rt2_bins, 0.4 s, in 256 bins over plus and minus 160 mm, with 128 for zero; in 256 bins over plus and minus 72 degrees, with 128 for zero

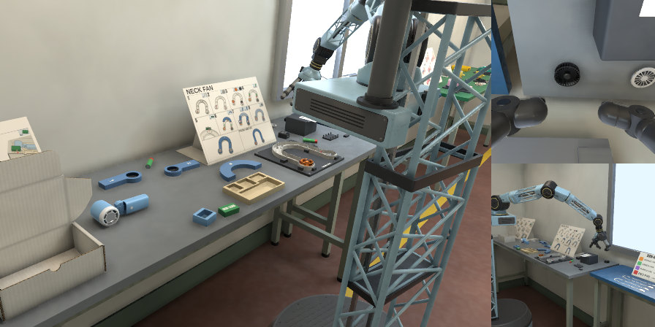R 840 -470 127, 29 12 -95, -25 97 5, 47, tips 0 -36 157, 30 125 157, 0 34 160, -30 125 157. Base. Camera -572 961 626, 72 -57 -40, -59 -80 7

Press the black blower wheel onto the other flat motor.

0 158 134 89 127 135 128 177 128 128 128 128 128 128 128 128 128 128 128 128 128 128 128
